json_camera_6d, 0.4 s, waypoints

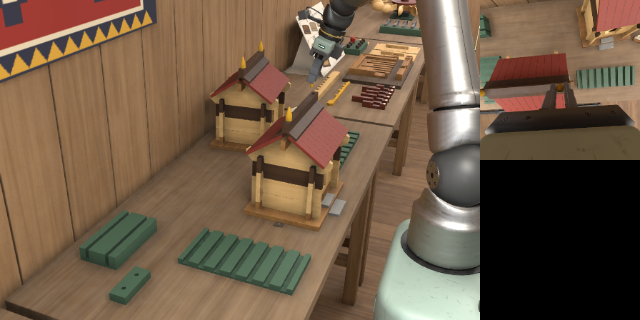R 196 -223 1483, -29 80 53, 39 -40 83, 15. Base. Camera 787, 1 -90 -45
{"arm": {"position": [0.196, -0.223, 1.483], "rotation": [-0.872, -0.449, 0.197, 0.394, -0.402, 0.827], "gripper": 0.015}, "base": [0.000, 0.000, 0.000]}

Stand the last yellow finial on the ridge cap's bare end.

{"arm": {"position": [0.203, -0.218, 1.489], "rotation": [-0.871, -0.449, 0.198, 0.395, -0.403, 0.825], "gripper": 0.000}, "base": [0.000, 0.000, 0.000]}
